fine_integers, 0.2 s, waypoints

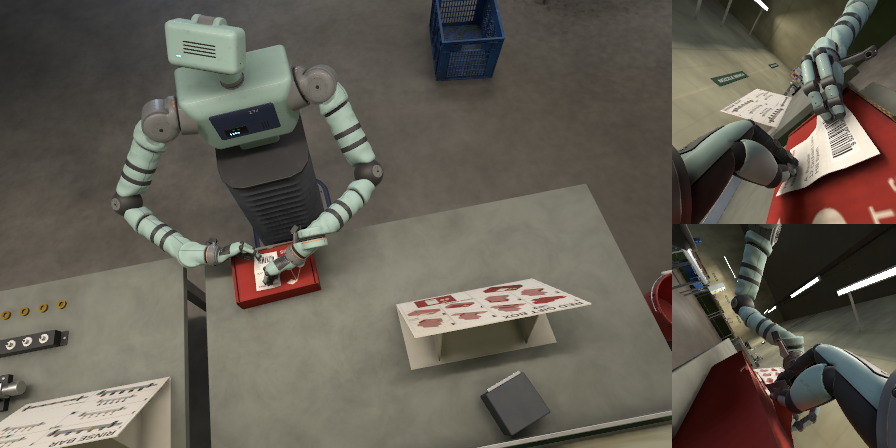R 442 -70 891, 33 73 -60, -3 64 77, 0, tips 12 34 103, 17 42 104, 4 42 105. L 522 -42 885, 15 -40 -91, -32 85 -43, 0, tips 12 -35 103, 18 -41 105, 3 -41 105. Base. Camera 987 169 2096, -44 1 -90, 22 97 -9
44154,-6955,89051,1612,25472,12008,0,1246,3396,10304,1664,4174,10429,357,4247,10458,52184,-4234,88455,-5386,29400,-6556,0,1170,-3471,10334,1795,-4064,10494,333,-4106,10466,0,0,0

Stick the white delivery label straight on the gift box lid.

44138,-6942,89042,1612,25485,12023,0,1514,4631,9796,1647,3174,9941,395,3801,10226,52206,-4261,88362,-5405,29426,-6517,0,1320,-4858,9638,1744,-3208,10043,383,-3555,10215,-1,-2,0
